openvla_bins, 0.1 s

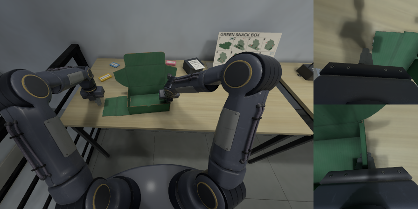R 63 -39 783, -5 21 98, 99 -9 7, 9. L -354 -8 753, 0 62 79, 99 -9 7, 0. Base. Head -5 52. Camera 615, 0 -62 -79

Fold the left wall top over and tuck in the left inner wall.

128 128 128 128 128 128 20 129 131 130 128 128 128 3 128 128 128 128 128
